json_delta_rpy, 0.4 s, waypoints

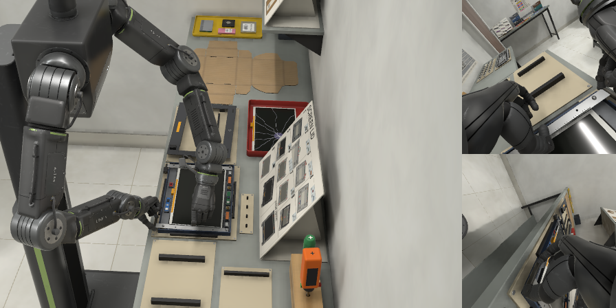R 240 -61 22, 47 1 -88, -1 100 1, 23, tips 14 15 105, 13 62 105, 5 38 53, -8 36 47, -18 36 42. L 357 -76 53, -18 -2 -98, -1 100 -2, 16, tips 14 -20 90, 14 -59 91, 6 -36 63, -8 -34 55, -18 -33 50. Base. Camera 497 -1325 1340, -2 77 -64, 100 5 2

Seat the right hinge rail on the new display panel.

{"right": {"position": {"x": -1.2, "y": -0.7, "z": -8.8}, "rotation": {"roll": -0.4, "pitch": -2.3, "yaw": -0.5}, "grip": 0.09, "thumb": {"thumb_x": 2.2, "thumb_y": 23.1, "thumb_z": -6.0}, "index": {"index_x": 2.3, "index_y": -22.1, "index_z": -6.1}, "middle": {"middle_x": 0.0, "middle_y": 0.0, "middle_z": -0.1}, "ring": {"ring_x": -0.1, "ring_y": -0.7, "ring_z": -0.3}, "little": {"little_x": 0.2, "little_y": 0.0, "little_z": -0.1}}, "left": {"position": {"x": -0.1, "y": 0.1, "z": 0.6}, "rotation": {"roll": 0.0, "pitch": 0.1, "yaw": 0.0}, "grip": 0.20, "thumb": {"thumb_x": 0.1, "thumb_y": 0.7, "thumb_z": 0.0}, "index": {"index_x": 0.0, "index_y": -0.1, "index_z": 0.0}, "middle": {"middle_x": 0.0, "middle_y": 0.0, "middle_z": 0.1}, "ring": {"ring_x": 0.0, "ring_y": -0.1, "ring_z": -0.1}, "little": {"little_x": 0.0, "little_y": 0.0, "little_z": 0.5}}}
